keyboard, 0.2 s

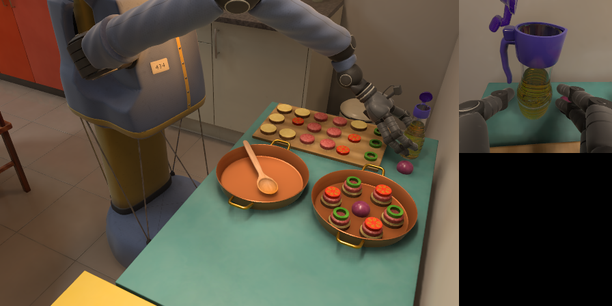R 541 670 993, 69 57 -44, -53 0 -85, 79, tips 0 -52 177, 15 50 178, -15 50 178. Base. Camera 729, 0 59 81, 100 0 0

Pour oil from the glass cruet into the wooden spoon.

> d1
